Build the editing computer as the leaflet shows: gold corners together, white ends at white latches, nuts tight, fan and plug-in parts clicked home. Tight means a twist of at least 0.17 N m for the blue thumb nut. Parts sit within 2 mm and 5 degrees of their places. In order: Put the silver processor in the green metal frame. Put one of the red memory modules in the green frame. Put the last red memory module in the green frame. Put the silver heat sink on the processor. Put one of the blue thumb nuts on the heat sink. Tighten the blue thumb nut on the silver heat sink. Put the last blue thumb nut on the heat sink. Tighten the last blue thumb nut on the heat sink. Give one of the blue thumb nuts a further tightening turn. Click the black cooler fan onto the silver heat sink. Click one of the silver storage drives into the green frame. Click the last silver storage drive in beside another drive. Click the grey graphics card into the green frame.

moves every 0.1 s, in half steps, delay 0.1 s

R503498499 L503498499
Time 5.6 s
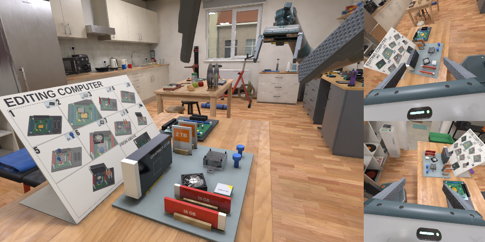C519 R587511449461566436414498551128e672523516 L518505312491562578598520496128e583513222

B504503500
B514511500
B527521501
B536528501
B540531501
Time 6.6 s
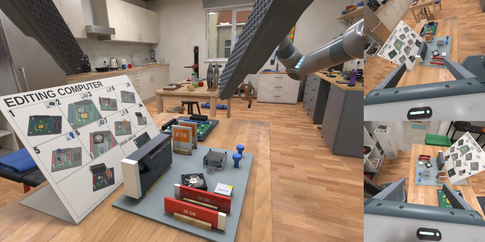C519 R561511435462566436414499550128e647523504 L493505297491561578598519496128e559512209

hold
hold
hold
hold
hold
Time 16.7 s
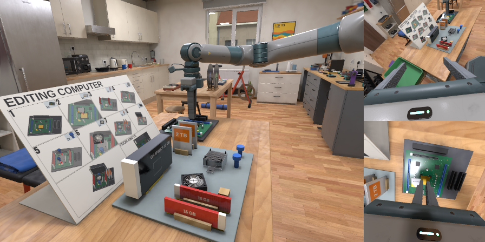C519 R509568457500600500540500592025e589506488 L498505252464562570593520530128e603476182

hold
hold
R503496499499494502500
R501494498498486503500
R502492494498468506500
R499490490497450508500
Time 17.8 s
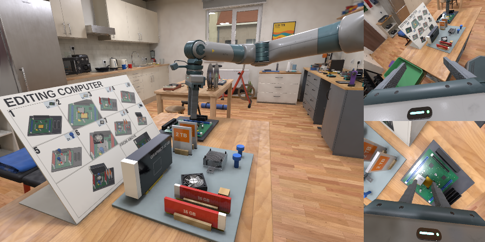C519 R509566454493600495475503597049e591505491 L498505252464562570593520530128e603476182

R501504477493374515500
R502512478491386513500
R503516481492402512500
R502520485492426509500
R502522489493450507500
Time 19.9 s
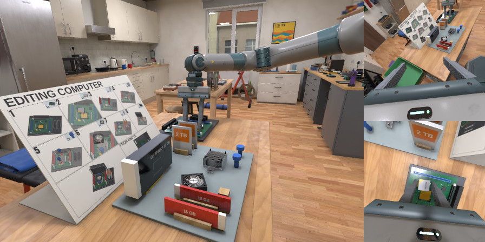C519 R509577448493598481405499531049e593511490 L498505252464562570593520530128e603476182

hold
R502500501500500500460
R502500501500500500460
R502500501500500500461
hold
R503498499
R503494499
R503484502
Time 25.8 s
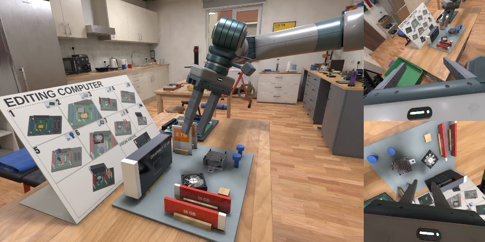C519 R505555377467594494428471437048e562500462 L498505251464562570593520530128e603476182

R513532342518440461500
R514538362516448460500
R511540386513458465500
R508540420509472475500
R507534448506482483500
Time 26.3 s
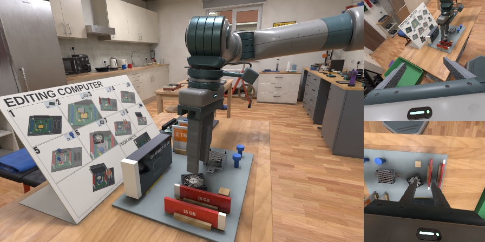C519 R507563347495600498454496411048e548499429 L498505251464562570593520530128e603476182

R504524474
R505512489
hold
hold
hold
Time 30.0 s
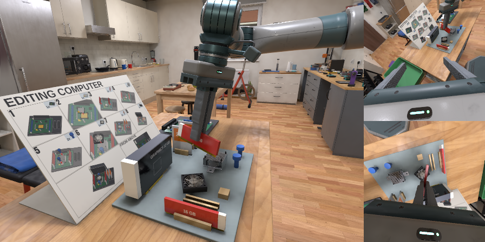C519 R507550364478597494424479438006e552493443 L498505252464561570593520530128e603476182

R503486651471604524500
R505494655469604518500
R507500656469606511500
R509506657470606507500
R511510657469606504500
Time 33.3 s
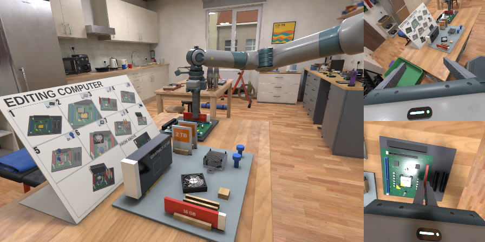C519 R515574474499600501540500591006e598512493 L498504251464562570593520530128e603476182

hold
R503522502
R503514502
R503504502
R503500502
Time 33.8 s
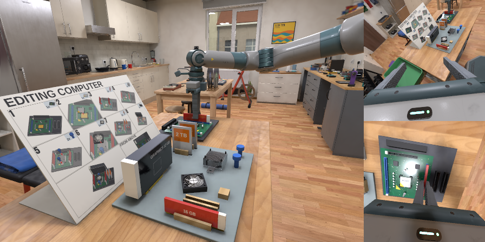C519 R515574474499600501540500591006e598512493 L498505251464561570593520530128e603476182

R503496502
hold
R502494501
hold
hold
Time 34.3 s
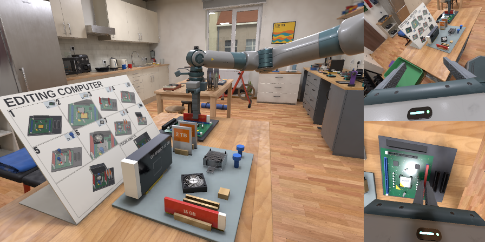C519 R515574474499600501540500591006e598512493 L498505252464562570593520530128e603476182

R502498501500500500500
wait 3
R502498501500500500520
R502496501
hold
R504496500
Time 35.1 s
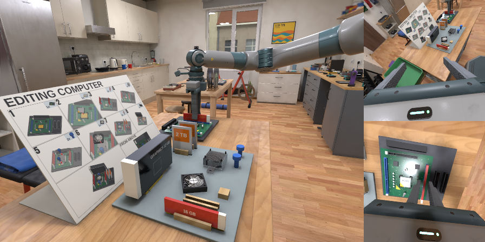C519 R514574474499600501540500591026e598512493 L498504252464562570593520530128e603476182

hold
R504492500
R502486501
R502472501
R503456499
R501438491
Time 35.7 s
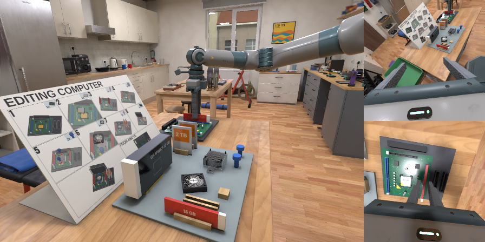C519 R515572474499600501540500591026e598511493 L498505252464562570593520530128e603476182

R500424478502500504500
R494422454504500512500
R491428428509500520500
R486442399509500530500
R482456372510500537500
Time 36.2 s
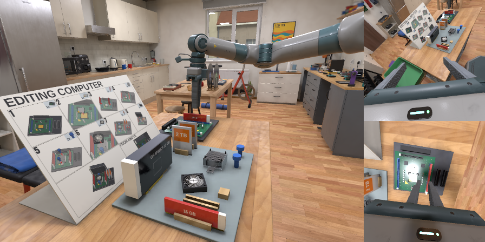C519 R514558468494600503540500591026e597507494 L498505252464562570593520530128e603476182

R480472352507500540500
R481484341504498538500
R482490334498498532500
R484494331493498526500
R487498330490498520500
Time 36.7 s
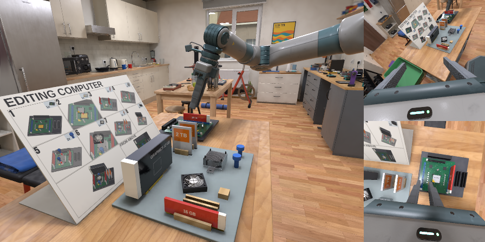C519 R510552442470595509540504592026e591510489 L498505252464562570593520530128e603476182

R487502330487498513500
R490504330486496507500
R490504330486496503500e418526402
R492508331487496501500e419522393
R492508331488498500500
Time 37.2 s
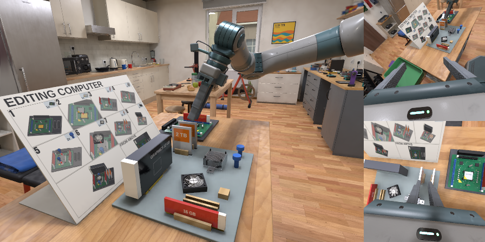C519 R507553403460591500537516591026e575517472 L498505252464562570593520530128e603476182

R493510332492500497500
R492512334498500496500e420500366
R493514336505500496500e420474358
R493518339511502498500e419446351
R493522344519504500500e427440339
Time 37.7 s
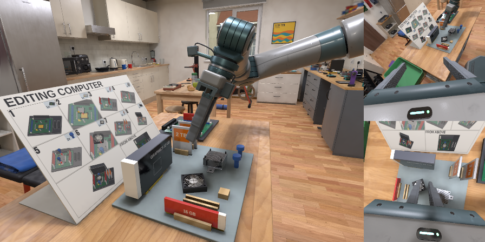C519 R505556368462592497537519591026e559519446 L498505252464562570593520530128e603476182

R493528351525504502500e436430326
R494534368526504504500e454446331
R494536390523504505500e472464347
R496536421517504504500e489492384
R499532450511502502500
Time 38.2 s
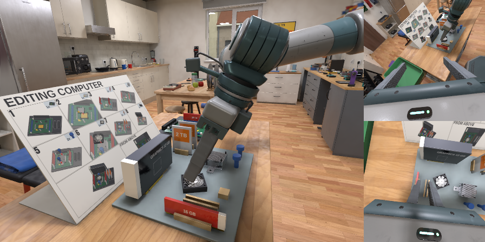C519 R503562338461591513540504592026e547507413 L498505251464562570593520530128e603476182

R500522474
R503514488
hold
hold
R502498501
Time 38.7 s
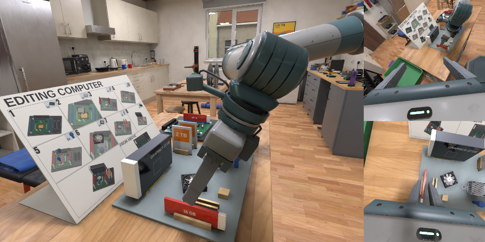C519 R502567331461590518541500591026e546508403 L498505252464562570593520530128e603477182

hold
hold
R502504501
R502510501502500501500
R503522502
R503532502
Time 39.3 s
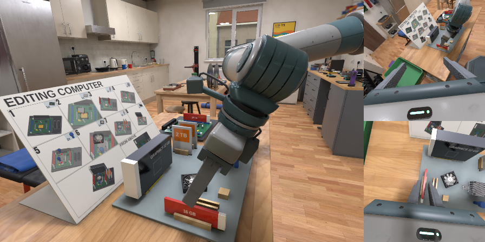C519 R502568331461590518541500591026e547508402 L498505252464562570593520530128e603477182

R503538502
R501538503499502502500
R501530503
R502522501
hold
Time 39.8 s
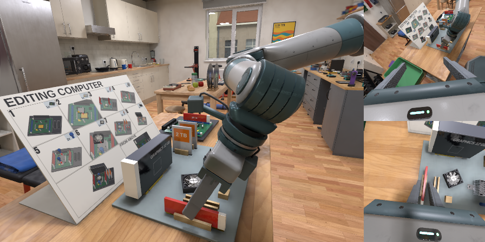C519 R502576331460590518542500591026e548512402 L498505252464562570593520530128e603477182

hold
hold
hold
R503498502500498500474
hold
hold
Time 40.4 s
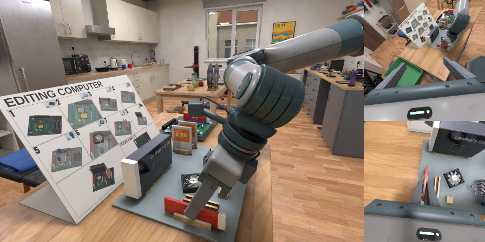C519 R502577331460590518541500591014e548513402 L498505251464562570593520530128e603477182

hold
R502494501
R502488501
R502474504
R502456504
R502436511497500501500
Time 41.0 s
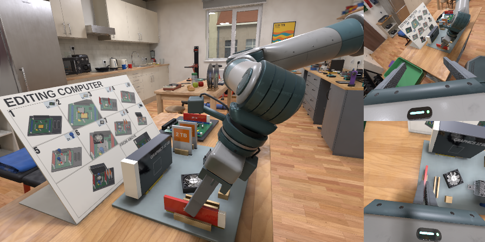C519 R502575331460590518541500591006e548513402 L498505251464562570593520530128e603477182

R502416523496500500500
R501404543488498500500
R501400569481496500500
R500408597476496501500
R500420623471494501500
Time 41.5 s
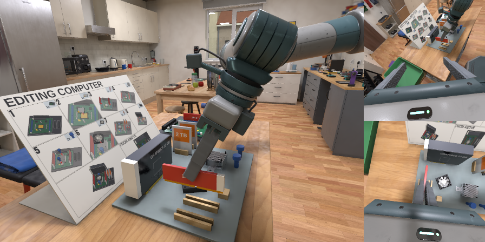C519 R502557338460591511539507592006e546505412 L498505251464561570593520530128e603477182

R501436640471494501500
R501450655476494501500
R501464662
R499474668
R500482671503502502500
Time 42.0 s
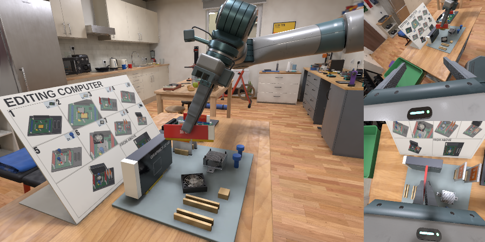C519 R501546365459591494536522591006e555503447 L498504252464562570593520530128e603477182

R499490673509502501500
R500498675514504500500e570478602
R500506678519504500500
R501516676522504500500
R502528675523504498500
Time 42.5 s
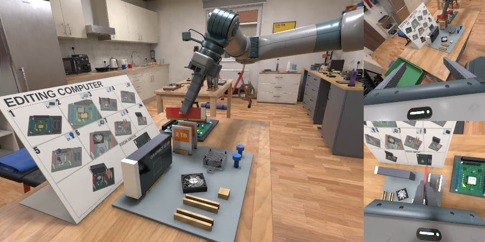C519 R500545404458591502537515591006e570500472 L498505252464562570593520530128e603477182

R501544666521506497500
R501562655518506497500
R501576631515504498500
R502584605512502500500e548526533
R502578575
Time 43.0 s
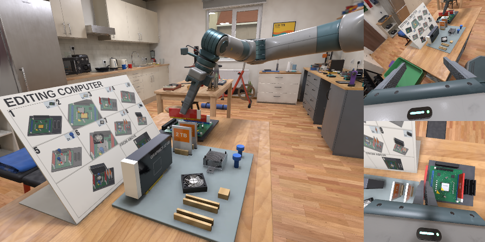C519 R500557435460591515540502592006e584502486 L498505252464562570593520530128e603477182

R503566547504500500500
R503548525
R504528512
hold
hold
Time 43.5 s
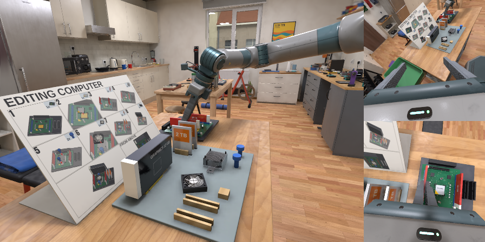C519 R500568444460590517540500592006e590507489 L498505252464562570593520530128e603477182

hold
R502498501
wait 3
R503502499
R503508499500502500500
R503516499
R502524501
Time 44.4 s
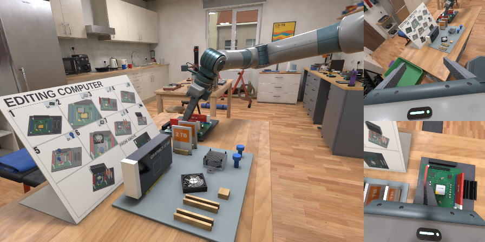C519 R500569443460590518541500591006e590507489 L498505252464562570593520530128e603477182

R502526501
R503526502
R504528500
R504532500
hold
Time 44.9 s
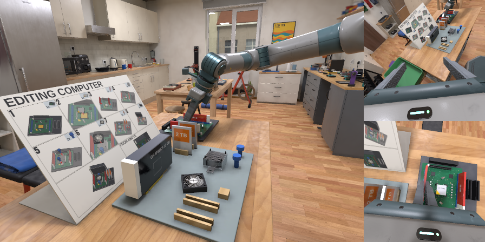C519 R500572443459589519541500591006e590509488 L498504251464561570593520530128e603477182

R502526501
R502512501
R503504502
R503498502
R502494501
hold
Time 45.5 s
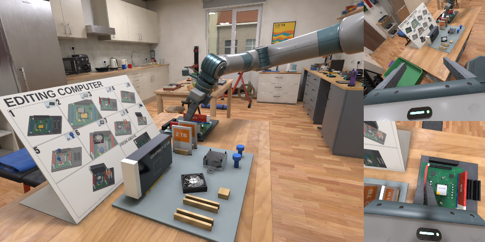C519 R500573443459590518541500591006e590510488 L498505252464562570593520530128e603477182

hold
hold
hold
R502498501500500500500
hold
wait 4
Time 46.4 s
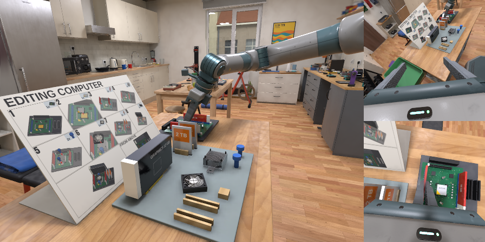C519 R500573443460590518541499591006e590510488 L498505252464562570593520530128e603477182

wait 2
R502498501500500500540
R502496501500500500540
R502494501500500500540
R503494502500500500528
hold
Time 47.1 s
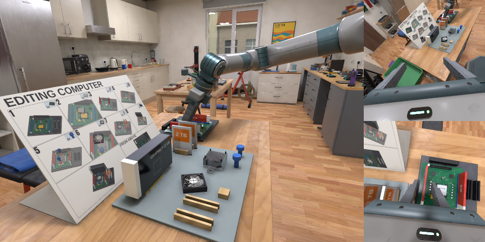C519 R500573443460590518541499591046e590510488 L498505251464562570593520530128e603477182

hold
hold
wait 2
R502496501
R502490501
R503474499
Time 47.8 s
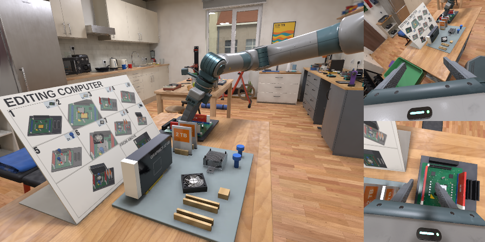C519 R500572443460590518541499591074e590509488 L498505252464562570593520530128e603477182

R503458499
R506440494497500501500
R508424484496500500500
R516420460491500499500
R524424432487500499500
